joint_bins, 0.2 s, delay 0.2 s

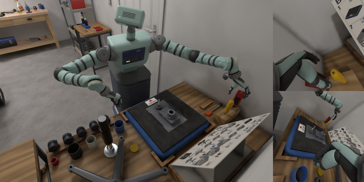R joints 43 84 -21 118 122 -73 -4, 474 -258 211, 0 0 -100, 44 90 0, 0, tips 10 36 103, 18 41 105, 3 42 105. L joints 76 53 -25 54 64 -91 66, 737 432 240, 5 -4 -100, -84 -54 -2, 66, tips 13 0 105, 18 -78 105, 4 -79 105. Torso joints 141. Base. Camera 1110 -380 839, -72 29 -64, 40 92 -3

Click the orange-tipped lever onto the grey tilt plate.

128 128 128 128 128 128 128 1 128 128 128 128 128 128 128 128 128 123 127 127 146 130 119 142 209 128 128 128 128 128 128 128 128 128 128 128 128 128
